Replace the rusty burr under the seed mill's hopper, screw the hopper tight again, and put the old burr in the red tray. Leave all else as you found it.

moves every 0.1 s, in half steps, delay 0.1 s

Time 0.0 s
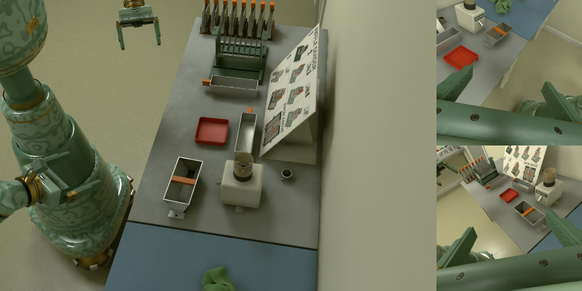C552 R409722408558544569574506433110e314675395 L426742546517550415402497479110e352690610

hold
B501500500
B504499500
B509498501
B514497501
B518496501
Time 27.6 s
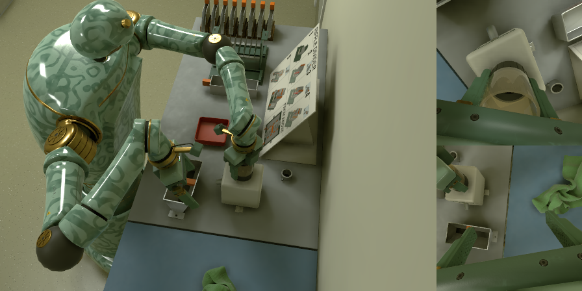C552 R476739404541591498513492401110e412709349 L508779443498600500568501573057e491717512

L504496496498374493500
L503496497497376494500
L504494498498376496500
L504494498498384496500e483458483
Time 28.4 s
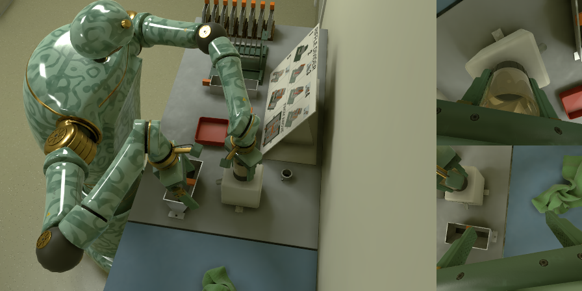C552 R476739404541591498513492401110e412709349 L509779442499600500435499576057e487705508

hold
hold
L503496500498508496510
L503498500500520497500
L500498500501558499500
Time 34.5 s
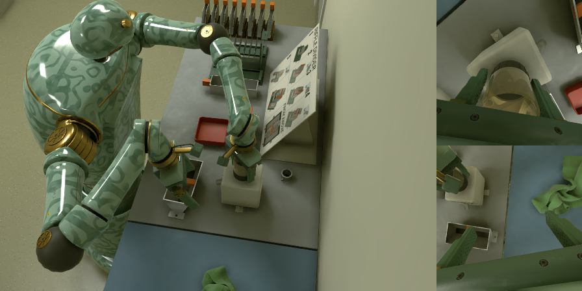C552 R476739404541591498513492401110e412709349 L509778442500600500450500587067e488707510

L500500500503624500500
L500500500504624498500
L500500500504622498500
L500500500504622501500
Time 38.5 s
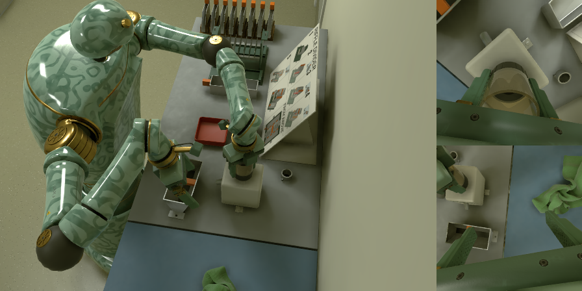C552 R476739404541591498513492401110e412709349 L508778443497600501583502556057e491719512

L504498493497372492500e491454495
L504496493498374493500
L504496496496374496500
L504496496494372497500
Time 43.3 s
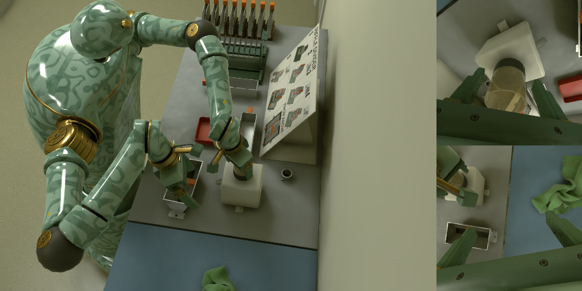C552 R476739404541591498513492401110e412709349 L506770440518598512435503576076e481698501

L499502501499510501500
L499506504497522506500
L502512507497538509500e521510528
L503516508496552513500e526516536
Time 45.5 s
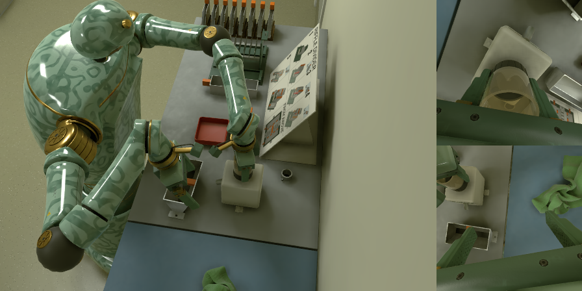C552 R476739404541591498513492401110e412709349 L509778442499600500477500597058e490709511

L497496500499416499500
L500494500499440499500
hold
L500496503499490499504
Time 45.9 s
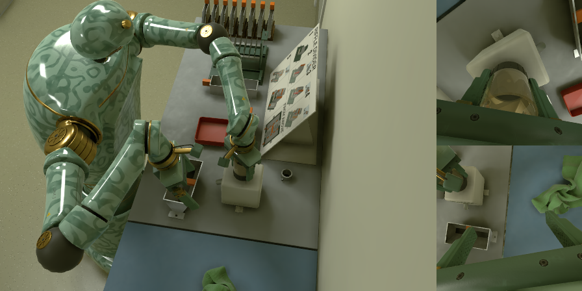C552 R476739404541591498513492401110e412709349 L508778442500600500437500578057e488706509

L499496501
L499496501500496500504
L499498501500500500500
hold
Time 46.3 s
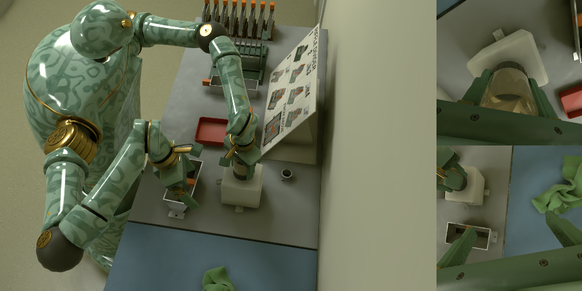C552 R476739404541591498513492401110e412709349 L508777442500600500435500576056e488705509

hold
L499478501
L499456501
L499446501
L499452501
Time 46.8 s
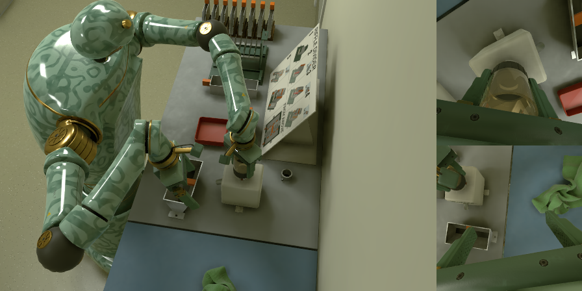C552 R476739404541591498513492401110e412709349 L508773442500600500435500576056e487703510

L500470500
L500488500
hold
L499498501
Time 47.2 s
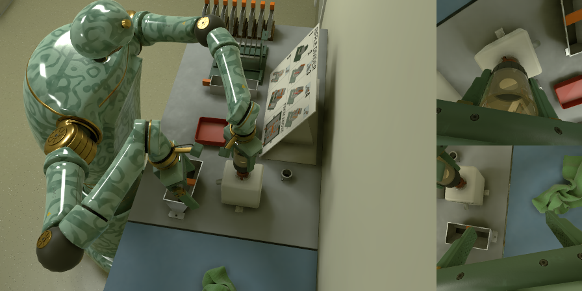C552 R476739404541591498513492401110e412709349 L508767442500600500435500576056e487700510

hold
L502496504
L513488527497500494500e506478525
L527478553495500490500
L540470580494500483500
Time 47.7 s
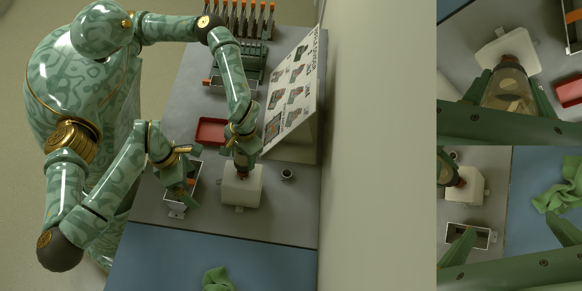C552 R476739404541591498513492401110e412709349 L509766444501600499435502576056e487698512

R503500506500500500493 L548464592492500482500
R518510522500498500500 L552462599492500482500
R537522543503496500489 L552462599494500480500
R555532564503496500500 L554462598494500480500
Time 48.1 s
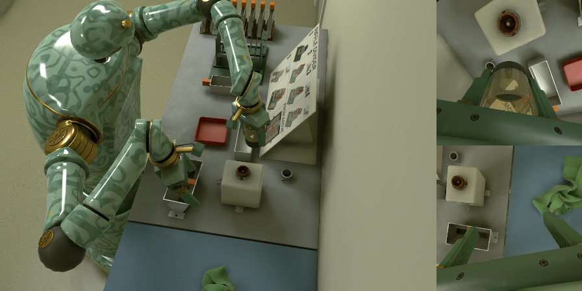C552 R477740406541591499514493401103e414709349 L519759462514599494436514576056e490690533

R566538573503496500489 L554460598494500480500
R570540580503494500500 L552460599492500479500
R570542580503494500490 L551462598492500479500
R570544580504494501500 L545466586494500483500
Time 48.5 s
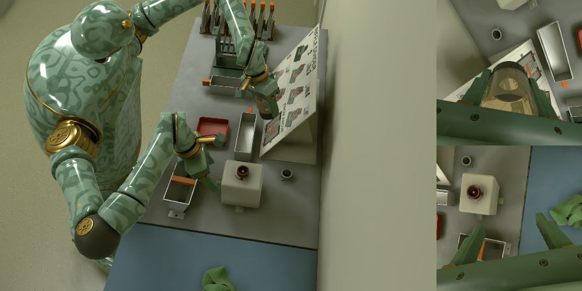C552 R490747420540592502517495402081e432708356 L530752482528595488439527575056e488687555

R569546579506494500489 L534472568495498487500
R563556570504494498500 L519482538
R555564561503494500494 L506492514500500497500
R537560543503496500500
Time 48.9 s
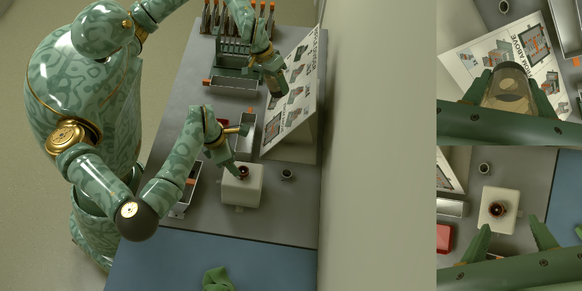C552 R504757436539592506521498402060e450713367 L537746496537592485442536573056e485688569

R522546526503496500500
R509524511
hold
hold
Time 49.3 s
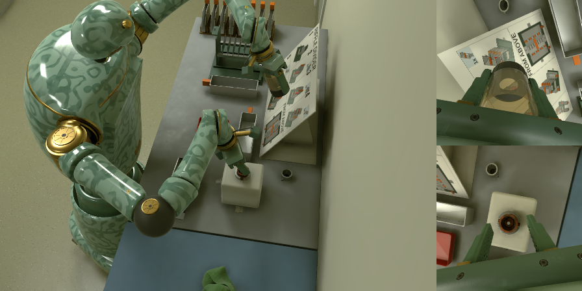C552 R510767443538592509524500403054e456719372 L538746497537591485442536573056e485688569

hold
hold
hold
R497498500
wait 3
R502522504501502499497
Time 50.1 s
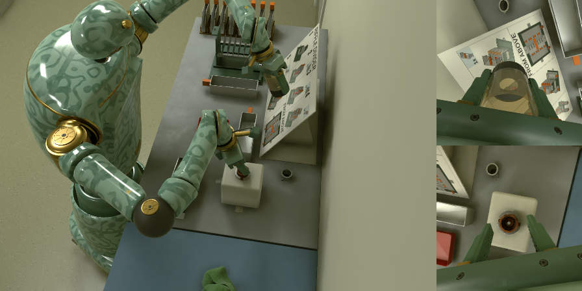C552 R509767443538592509524500403054e456719372 L537746497537591485442536573056e485688569

R503542508
R500548508500500500500
R499536504
R499520501
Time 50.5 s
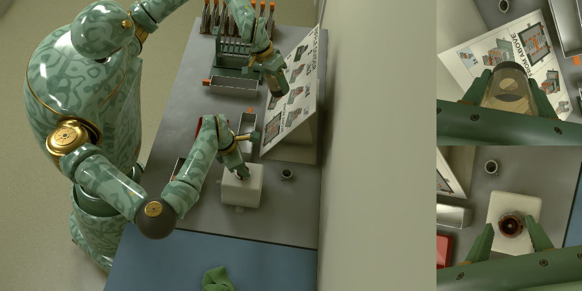C552 R510774444538592509523500403051e457724373 L538746496537592485442536573056e485688569

hold
hold
R499500501500500500475
hold
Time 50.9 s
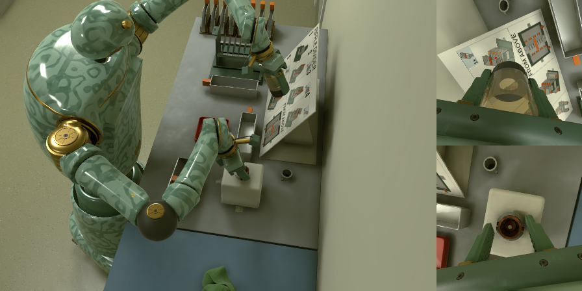C552 R510777444538592509523500403051e457725373 L537746496537591485442536573056e485688569

hold
hold
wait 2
R499468499500498500500
R497442506500494500500
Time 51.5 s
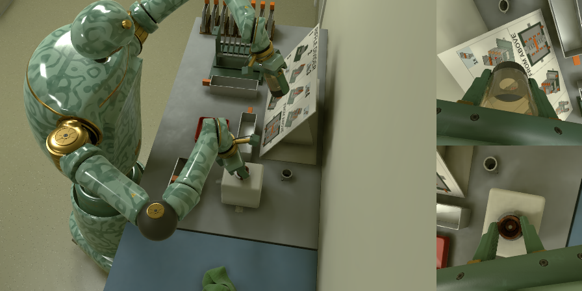C552 R510777444538592509523500403035e457725373 L537746497537591485442536573056e485688569

R485446539500486500500
R474472574500476500500
R466502597499472499500
R462522604501474499500
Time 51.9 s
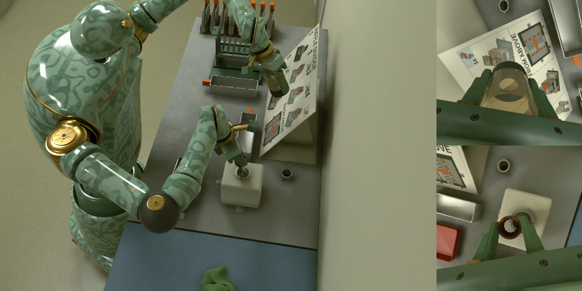C552 R507768451537592513533500405035e460720377 L537746496537591485442536573056e485688569

R461532609501476499500
R461530609501476499500
R461532609500474500500
R460532606500474500500
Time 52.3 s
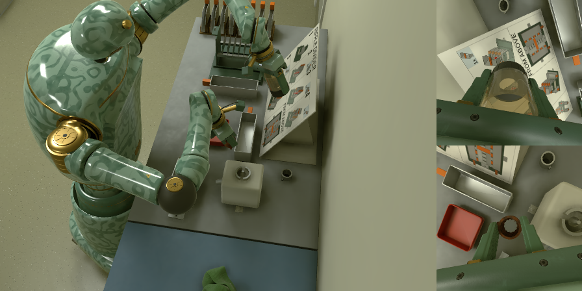C552 R499774473535592519549500413035e468723391 L537746496537592485442536573056e485688569

R460534606501476499500
R462538604501476499500
R466548594501480499500
R471558577501486499500
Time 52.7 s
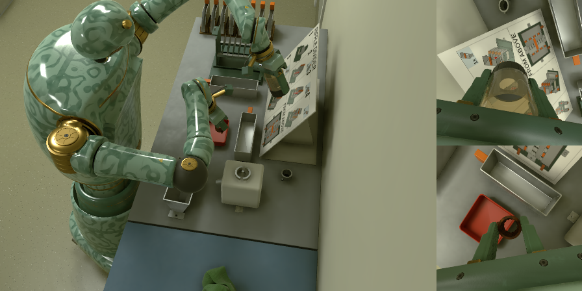C552 R491781495531592525564499423035e474729408 L537746496537592485442536573056e485688569

R480556553501492499500
R488546530
R495526511
R497510503
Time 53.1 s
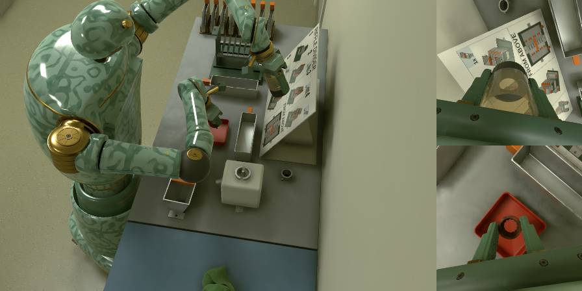C552 R487792508530591528569499428035e475737419 L537746497537592485442536573056e485688569

hold
hold
R499518499500500503500
R497538497
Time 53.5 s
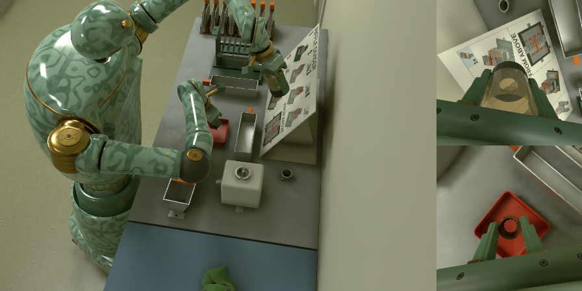C552 R486793508530591528569499428035e474738420 L537746497537591485442536573056e485688569

R499542499
R499534499
R497524500
R497516500500498500519
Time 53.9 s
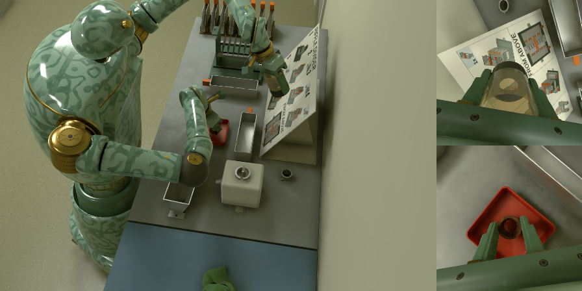C552 R486801508529592528569501428035e473743420 L538746497537592485442536573056e485688569

R499508499
hold
hold
hold
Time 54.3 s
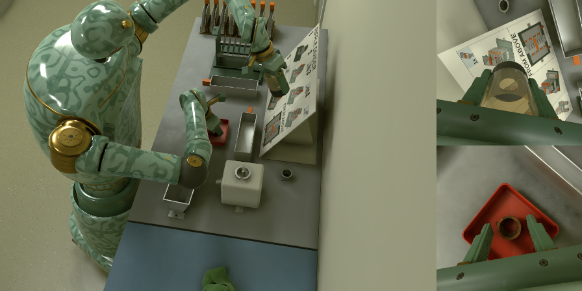C552 R486803508528592528570501428054e473745420 L537746497537591485442536573056e485688569

hold
R500466500
R501430499
R511406488499502501500
R522404474497502503500
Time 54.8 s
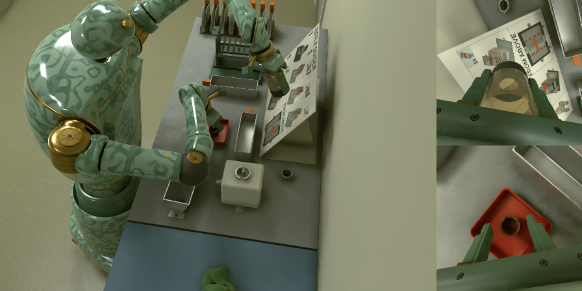C552 R486794507528592528570501428054e474740419 L537746497537591485442536573056e485688569

R541420448
R557444425499500501500
R565464411497500503500
R568472408
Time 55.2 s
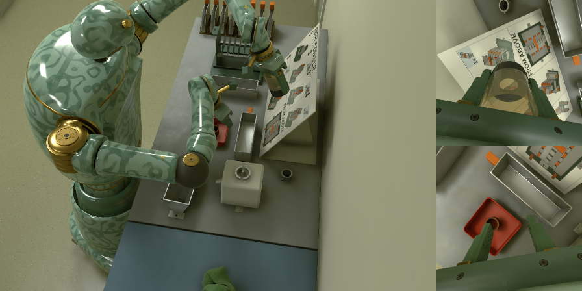C552 R496780495527593526569500428054e474729410 L537746497537591485442536573056e485688569

R567474409
R570474409499502501500
R573476412
R578478417497500503500
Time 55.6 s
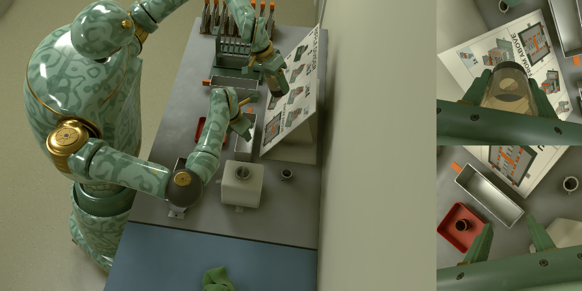C552 R511775477526593525569501427054e471727396 L537746497537591485442536573056e485688569

R584482426
R593488434
R602502456497502500500
R606520479496502502500
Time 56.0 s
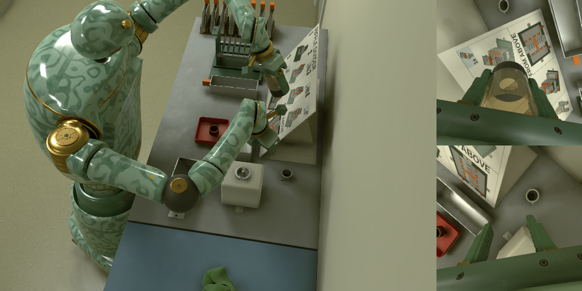C552 R529772462524594524569501428054e469727392 L537746496538591485442536573056e485688569

R588546495
R564570500
R534586502
R513590501
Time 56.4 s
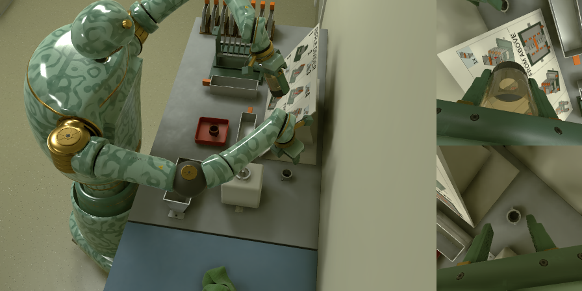C552 R546783460523595523569501427054e473732405 L538746497537591485442536573056e485688569

R501578501
R499560501499500499500
R499532501
hold
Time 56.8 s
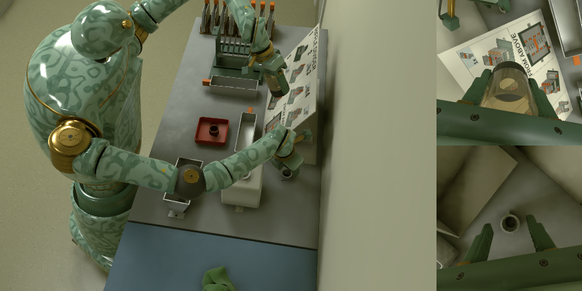C552 R547798460523595522569501427054e472741409 L538746496537591485442536573056e485688569

R499498501
hold
R499502501500500500497
R499514501e499500501
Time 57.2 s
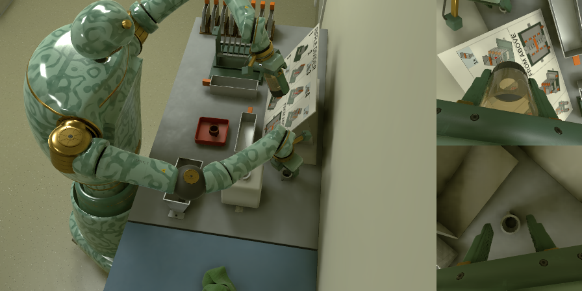C552 R547798460523595522569500427054e472742409 L537746497537591485442536573056e485688569

R497526503e496506504
R497530500500500497500
R497526500
R497516500
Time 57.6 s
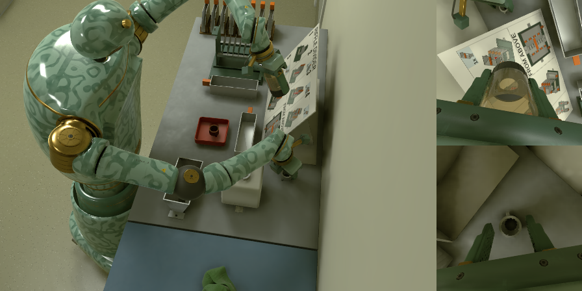C552 R546803461524594522569500427051e472743410 L537746497537591485442536573056e485688569

hold
hold
R499498501500500500475
hold
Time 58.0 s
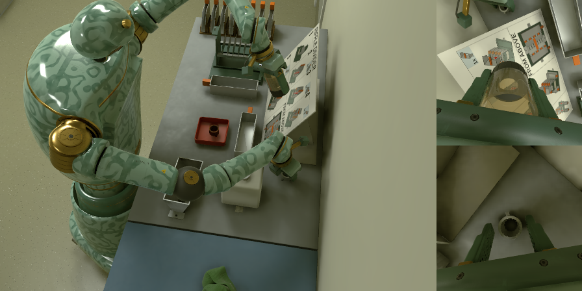C552 R546805461524594522569500427051e472744410 L537746497537591485442536573056e485688569

hold
hold
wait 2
R500468500
R499434501
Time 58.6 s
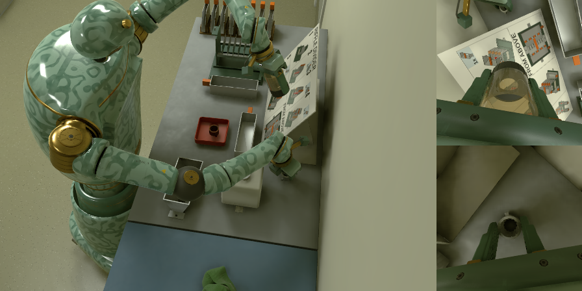C552 R546805461524595522569500427035e472744410 L538746497537591485442536573056e485688569

R499404499
R496394499501496501500
R490386499501484501500
R477390495500470500500e502444477
